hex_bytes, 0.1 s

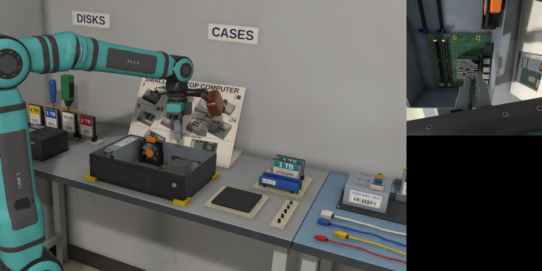R -57 491 1414, 6 100 -2, 19 0 98, 8. Base. Camera 1430, 2 32 95, 100 -5 0

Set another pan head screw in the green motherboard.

85F82186F800800800FFF800800800
